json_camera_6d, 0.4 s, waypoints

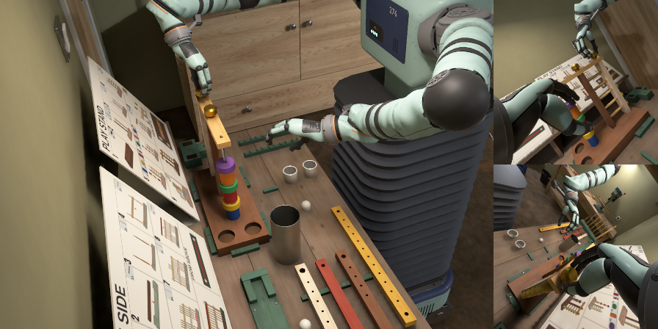R -112 -189 1135, 9 77 64, 53 51 -68, 31, tips 13 17 105, 18 61 106, 4 62 106. L 83 -50 1079, -46 45 76, 88 34 33, 46, tips 13 -10 104, 18 -69 105, 3 -69 105. Base. Camera 882, -9 -76 -64
{"right": {"position": [-0.112, -0.189, 1.135], "rotation": [0.844, -0.396, 0.361, 0.529, 0.507, -0.681], "gripper": 0.031, "thumb": [0.013, 0.017, 0.105], "index": [0.018, 0.061, 0.106], "middle": [0.004, 0.062, 0.106]}, "left": {"position": [0.083, -0.050, 1.079], "rotation": [0.107, -0.823, 0.558, 0.879, 0.341, 0.334], "gripper": 0.046, "thumb": [0.013, -0.010, 0.104], "index": [0.018, -0.069, 0.105], "middle": [0.003, -0.069, 0.105]}, "base": [0.000, 0.000, 0.000]}

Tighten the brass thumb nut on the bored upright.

{"right": {"position": [-0.112, -0.188, 1.136], "rotation": [0.853, -0.393, 0.344, 0.514, 0.516, -0.685], "gripper": 0.019, "thumb": [0.013, 0.023, 0.105], "index": [0.018, 0.055, 0.106], "middle": [0.004, 0.056, 0.106]}, "left": {"position": [0.083, -0.050, 1.079], "rotation": [0.107, -0.823, 0.558, 0.879, 0.340, 0.334], "gripper": 0.047, "thumb": [0.013, -0.010, 0.104], "index": [0.018, -0.069, 0.105], "middle": [0.003, -0.069, 0.105]}, "base": [0.000, 0.000, 0.000]}
